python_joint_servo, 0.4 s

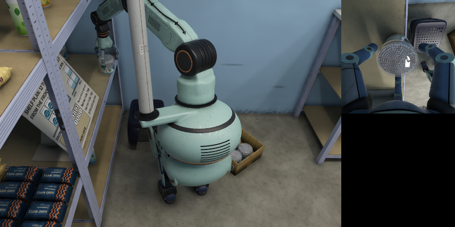R joints -25 55 58 -8 54 169, 590 286 551, 1 0 -100, -77 -64 -1, 100, tips 0 -58 147, 50 28 147, -50 29 147. Torso joints 22. Base. Camera -855 369 1393, 71 -24 -66, -30 -95 2
arm.servo_j([-0.444, 0.957, 1.006, -0.131, 0.947, 2.950])
arm.gripper.move(0.100)
arm.move_thumb(0.000, -0.058, 0.147)
arm.move_index(0.050, 0.028, 0.147)
arm.move_middle(-0.050, 0.029, 0.147)
torso.move(0.022)
base.move(0.000, 0.000, 0.000)

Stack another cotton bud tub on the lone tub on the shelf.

arm.servo_j([-0.438, 0.719, 1.353, -0.132, 0.841, 2.880])
arm.gripper.move(0.109)
arm.move_thumb(0.000, -0.062, 0.147)
arm.move_index(0.054, 0.032, 0.147)
arm.move_middle(-0.054, 0.031, 0.147)
